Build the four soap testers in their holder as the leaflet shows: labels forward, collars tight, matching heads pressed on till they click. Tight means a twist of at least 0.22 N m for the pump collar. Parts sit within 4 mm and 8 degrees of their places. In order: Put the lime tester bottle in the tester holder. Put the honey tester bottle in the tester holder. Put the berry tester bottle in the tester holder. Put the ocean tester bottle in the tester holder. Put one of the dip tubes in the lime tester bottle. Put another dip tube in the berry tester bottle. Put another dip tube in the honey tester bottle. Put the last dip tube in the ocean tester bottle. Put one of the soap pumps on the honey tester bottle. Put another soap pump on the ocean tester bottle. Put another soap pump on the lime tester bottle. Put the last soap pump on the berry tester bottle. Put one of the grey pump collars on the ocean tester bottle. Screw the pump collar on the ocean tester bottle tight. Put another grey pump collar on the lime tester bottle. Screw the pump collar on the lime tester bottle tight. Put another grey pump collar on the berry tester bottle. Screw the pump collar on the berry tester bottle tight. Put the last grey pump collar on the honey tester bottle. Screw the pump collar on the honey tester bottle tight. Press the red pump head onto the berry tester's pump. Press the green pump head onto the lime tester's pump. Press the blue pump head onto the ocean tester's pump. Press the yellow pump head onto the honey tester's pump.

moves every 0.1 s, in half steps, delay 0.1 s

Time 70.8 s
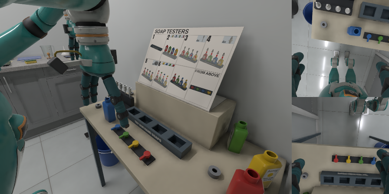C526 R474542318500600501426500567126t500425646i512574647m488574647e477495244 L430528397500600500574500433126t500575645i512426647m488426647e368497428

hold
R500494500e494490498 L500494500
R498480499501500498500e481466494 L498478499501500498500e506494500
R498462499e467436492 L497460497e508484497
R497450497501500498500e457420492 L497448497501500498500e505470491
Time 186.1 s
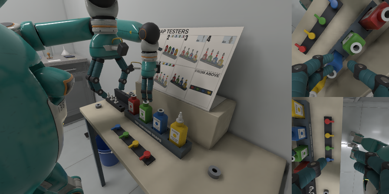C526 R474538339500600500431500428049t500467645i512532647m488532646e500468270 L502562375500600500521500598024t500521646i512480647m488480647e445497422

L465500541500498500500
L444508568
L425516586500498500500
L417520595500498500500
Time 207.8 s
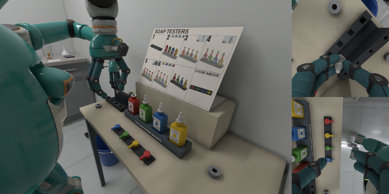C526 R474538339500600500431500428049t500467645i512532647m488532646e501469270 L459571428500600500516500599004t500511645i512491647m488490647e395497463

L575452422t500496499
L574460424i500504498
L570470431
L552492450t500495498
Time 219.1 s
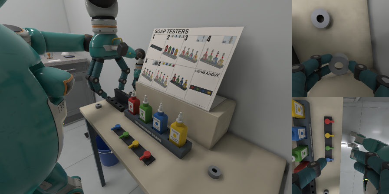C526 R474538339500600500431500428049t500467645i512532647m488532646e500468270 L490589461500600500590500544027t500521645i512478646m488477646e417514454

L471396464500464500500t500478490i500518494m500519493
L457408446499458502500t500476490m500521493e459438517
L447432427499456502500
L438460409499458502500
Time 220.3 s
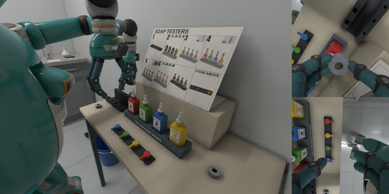C526 R474538339500600500431500428049t500467645i512532647m488532646e500468270 L484556407500600500525500597026t500521645i512479646m488477646e422493449

L578490401498470499500
L577492402498470499500
L575490404500472500500
L574500405500472500500
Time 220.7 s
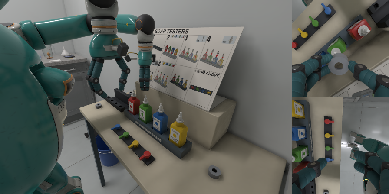C526 R474538339500600500431500428049t500467645i512532647m488532646e500469270 L501554385500600500502500600026t500521645i512479646m488477646e441492428

L563514422500472497500
L542526449500472497500
L521524476500480497500
L507512492501490498500
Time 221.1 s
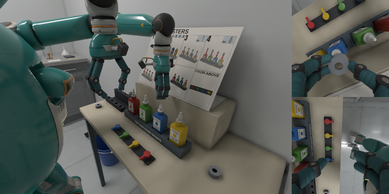C526 R474538339500600500431500428049t500467645i512532647m488532646e500469270 L514557368499600500480500598026t500521645i512479646m488477646e451495407

hold
hold
L502500501498502499500
hold
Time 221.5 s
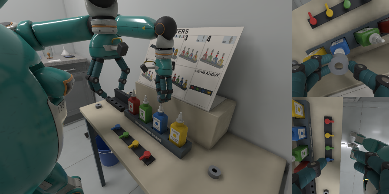C526 R474538339500600500431500428049t500467645i512532647m488532646e500469270 L515558367500600501476499597026t500521645i512479646m488477646e451496405

hold
L497506500
L497512500497500500500
L498516499
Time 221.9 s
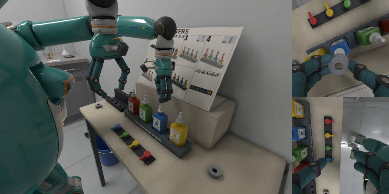C526 R474538339500600500431500428049t500467645i512532647m488532646e500469270 L515559367500600500476500597026t500521645i512479646m488477646e451496406

L500518500
L500526500
L500532500
L500534500
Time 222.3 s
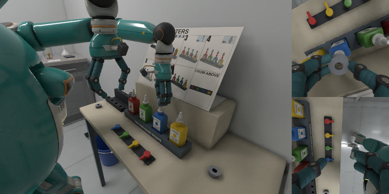C526 R474538339500600500431500428049t500467645i512532647m488532646e500469270 L515563367500600499476501597026t500521645i512479646m488477646e451499407

L500530500
L500522500
L500512500
hold
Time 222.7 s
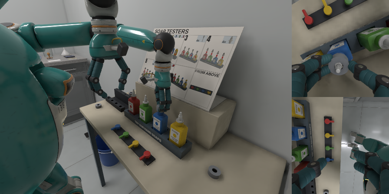C526 R474538339500600500431500428049t500467645i512532647m488532646e500469270 L514569367500600499476501597026t500521645i512479646m488477646e452502407

hold
hold
L500506500
L500510500500508500500t500478491i500518493m500522492
L500508500500548500500
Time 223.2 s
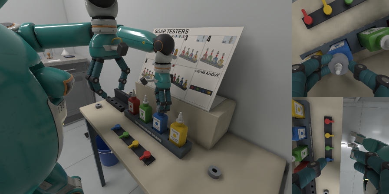C526 R474538339500600500431500428049t500467645i512532647m488532646e500469270 L515570367500600499476501597026t500521645i512479646m488477646e452503407

L501504498500592500500
L501502498500614500500
L501502498501618498500
L501502498501618498500
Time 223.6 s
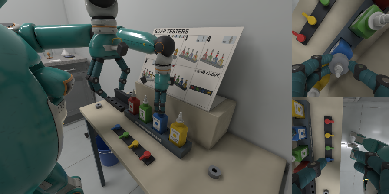C526 R474538339500600500431500428049t500467645i512532647m488532646e500469270 L515571367499600499534501594026t500521645i512479646m488477646e452504406

L498502499500618500500
L498502499500618500500
L501502498500618500500
L501502498500618500500
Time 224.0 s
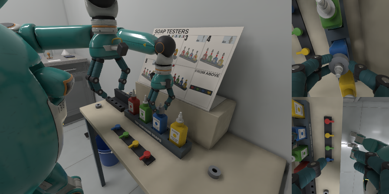C526 R474538339500600500431500428049t500467645i512532647m488532646e500469270 L515571367499600500595501532026t500521645i512479646m488477646e452505406

L498502499501618498500
L498502499501618498500
L500502500500618500500
L500502500500618500500
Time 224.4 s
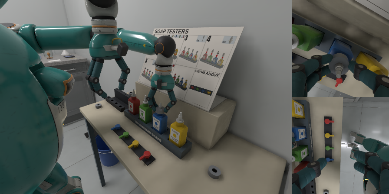C526 R474538339500600500431500428049t500467645i512532647m488532646e500469270 L515571366499600501585501447026t500521645i512479646m488478646e452506405

L497502500500618500500
L497502500498618499500
L500502500498618499500
L500502500501618498500
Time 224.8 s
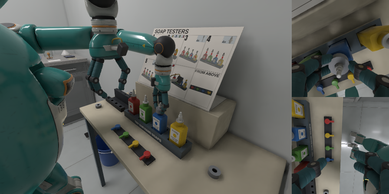C526 R474538339500600500431500428049t500467645i512532647m488532646e500469270 L514571366500600501511501401026t500521645i512479646m488478646e452507406

L499502502501618498500
L499502502498618499500
L499502502498610499500
L500502500500568500500
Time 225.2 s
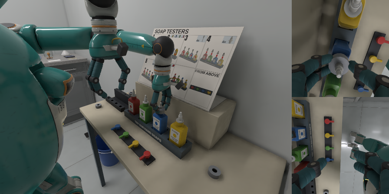C526 R474538339500600500431500428049t500467645i512532647m488532646e500469270 L514572366501600500429501429026t500521645i512479646m488478646e452507407

L502502501500524500500
hold
hold
Lt500482494i500513496m500516495
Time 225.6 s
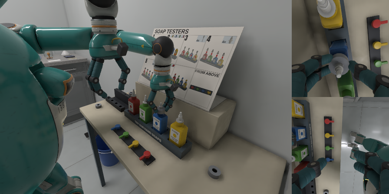C526 R474538339500600500431500428049t500467645i512532647m488532646e500469270 L514572366501600500411501454026t500521645i512479646m488478646e452508407

L500502500500500500500t500494499i500505499m500506499
Lt500501500i500499500m500499500
L500502500500500500500t500502500i500498500m500498500
L500502500500502500500t500503500i500497500m500497500
L502502501500494500500t500504500i500496500m500496500
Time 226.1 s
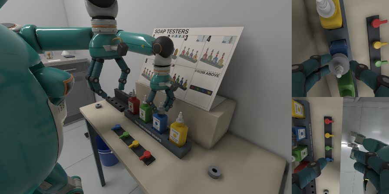C526 R474538339500600500431500428049t500467645i512532647m488532646e500469270 L514572366501600500411501455030t500524645i512477646m488476646e452508407

L502500501500450500500t500510500i500490500m500491500
L500500500500406500500i500492500m500493500
L501498498499386502500t500506500
L501500498499382502500
